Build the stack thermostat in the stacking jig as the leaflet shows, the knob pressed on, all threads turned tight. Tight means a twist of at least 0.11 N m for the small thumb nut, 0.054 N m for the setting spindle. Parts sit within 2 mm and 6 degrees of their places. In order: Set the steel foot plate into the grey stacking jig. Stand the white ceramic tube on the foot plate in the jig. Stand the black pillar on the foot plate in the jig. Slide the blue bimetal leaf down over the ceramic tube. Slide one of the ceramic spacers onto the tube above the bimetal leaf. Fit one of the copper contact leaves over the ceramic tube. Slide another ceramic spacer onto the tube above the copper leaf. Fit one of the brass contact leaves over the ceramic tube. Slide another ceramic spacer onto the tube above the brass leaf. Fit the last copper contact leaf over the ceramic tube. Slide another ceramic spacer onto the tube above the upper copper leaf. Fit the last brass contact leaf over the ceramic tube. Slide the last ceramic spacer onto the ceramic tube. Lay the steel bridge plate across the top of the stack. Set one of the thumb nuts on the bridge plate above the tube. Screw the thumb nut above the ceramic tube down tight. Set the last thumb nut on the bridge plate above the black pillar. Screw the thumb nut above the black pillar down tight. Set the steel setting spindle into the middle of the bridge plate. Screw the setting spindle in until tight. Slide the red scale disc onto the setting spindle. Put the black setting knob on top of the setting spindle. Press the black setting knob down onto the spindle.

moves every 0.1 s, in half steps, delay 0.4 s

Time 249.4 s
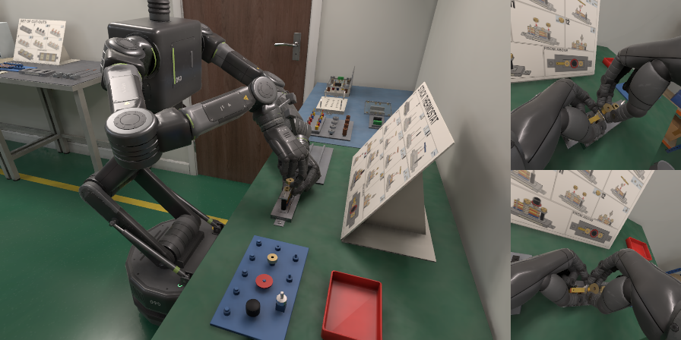C530 R522605420500600500567500426014t515530624i523557625m506561627r490540562l479539556e440566393 L522614421446547430421500561006t516468624i516439625m507456565r490458557l479459552e510582545

R500496503501390498500t500499500m500503500e457472484
R502496504501396498500i500504500m500503500r500500501l500500501
R502496501501400498500t500501500r500500502l500500502
R502498501501402498500i500501500
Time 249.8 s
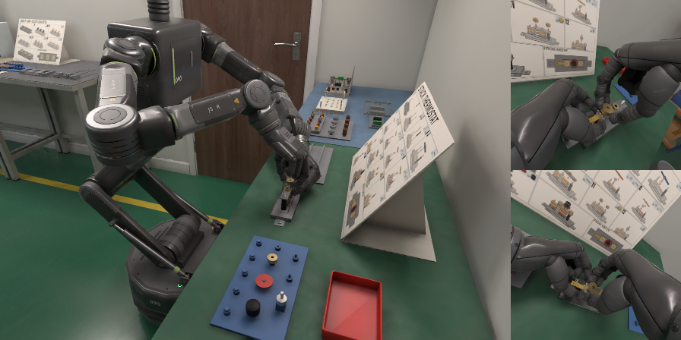C530 R521605420499600500594501466018t515528624i523561625m506562626r490540563l479540556e430562389 L522614421446547430421500561006t515468624i516439625m507456565r490458557l479459552e510582545

R502500501502422497500t500506500i500496500m500494499r500500502l500500502
R500500503501454498500
R499500502t500505500i500495500m500494500
Rt500499500i500495500m500495500
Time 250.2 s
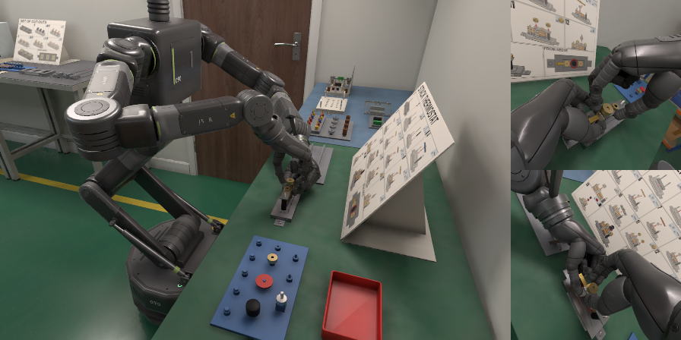C530 R521605420499600500591501541024t515527624i523566625m506566626r490540564l479539558e427559387 L522614421446547430421500561006t515468624i516439625m507456565r490458557l479459552e510582545

R499500504500518500500i500495500m500500499
R500500503500552500500i500495500
R499500502500580500500t500504499i500500499m500498500
R496498502498592499500t500509498i499498499m500495500r500500498l500500499
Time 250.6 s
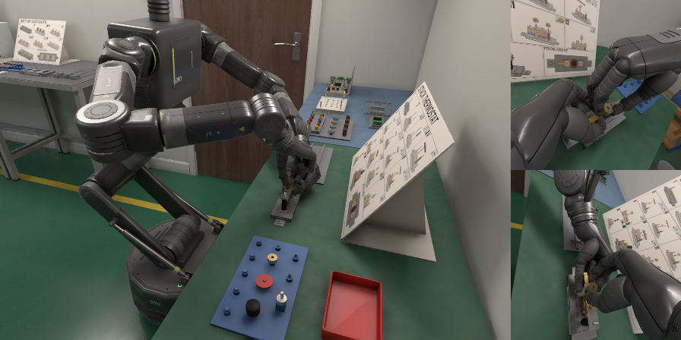C530 R521605420500600500577500564015t516531625i524561625m506560626r490540566l479539559e429560388 L522614421446547430421500561006t515468624i516439625m507456565r490458557l479459552e510582545

R499496502498592499500t501509498m500495499r500500497l500500497
R500498503500598500500i499496499m500495498l501500497
R500498503500606500500r500500497
R500498503500616500500r500500497l501501498
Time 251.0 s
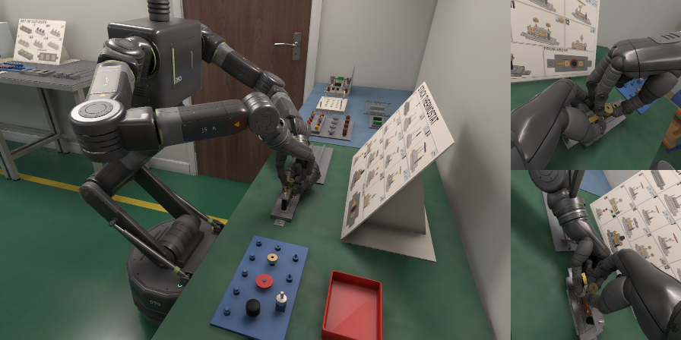C530 R522606420499600500594501534014t515530624i524558625m506560625r490540566l479539559e426559387 L522614421446547430421501561006t515468624i516439625m507456565r490458557l479459552e510582545

R500496503500618500500l500500498
R499496504500596500500t500503499i500498499m500497499r500500499l500500499
R498496503498554499500t500501500i500501500m500499500r500500502l500499501
Rt500499500m500501500r500500502l500500502
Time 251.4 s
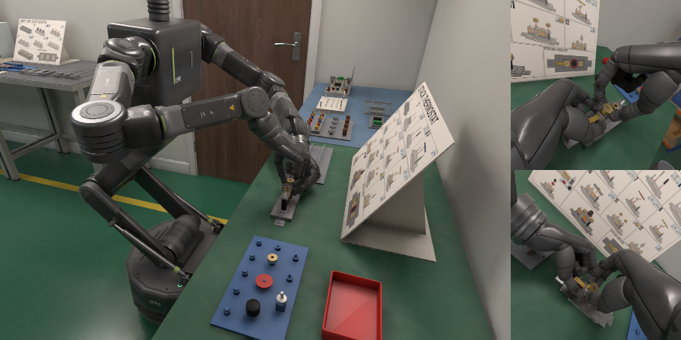C530 R521606420499600500598501478012t515531624i524558625m507559626r491540562l479539556e428560388 L522614421446547430421500561006t515468624i516439625m507456565r490458557l479459552e510582545

Rt501498500i500502500m500502500
Rt501498500i500502500
Rt500497500i500503500m500503500
Ri499504500m500503500
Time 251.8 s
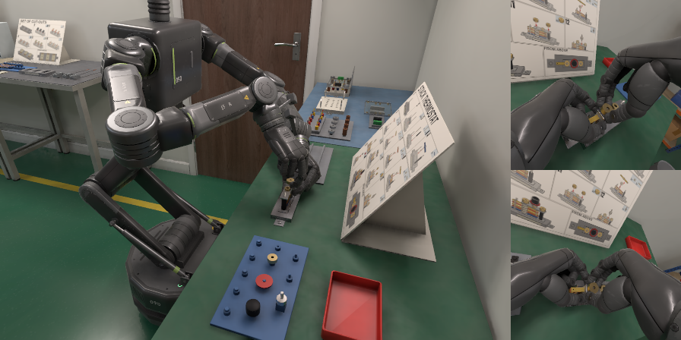C530 R522606420501600500567500426014t514530625i524559625m507560626r491540562l479539555e440565393 L522614421446547430421500561006t515468624i516439625m507456565r490458557l479459552e510582545

Rt500499500m500504500
Ri500503500m500502499r500500502l500500501
Rl500500502
hold
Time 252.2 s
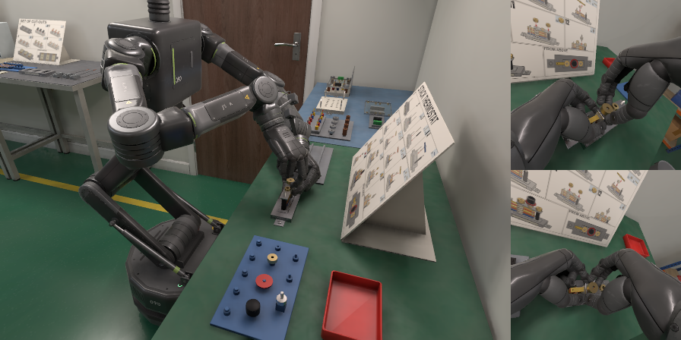C530 R521606420500600500567500426020t515528625i524562625m507563626r491540562l479540557e440565393 L522614421446547430421500561006t515468624i516439625m507456565r490458557l479459552e510582545

Rr499500502
Rt500501500l500500501
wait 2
R500494503502458501500l501499501
R500492503500414503500
R497490500500386500500e419466466 L498496503
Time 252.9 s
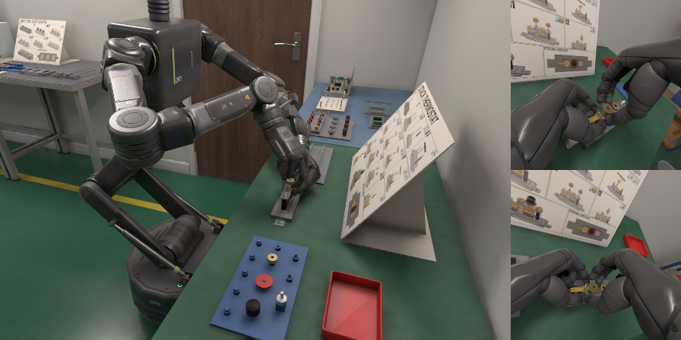C530 R521606420500600500567500426023t515528625i524566625m507566625r490540566l478540559e441565393 L522614421446547430421500561006t515468624i516439625m507456565r490458557l479459552e510582545

R496492502500384497500e428468473
R499494502500390497500e450468481
R500496503501396498500
R502498501501402498500
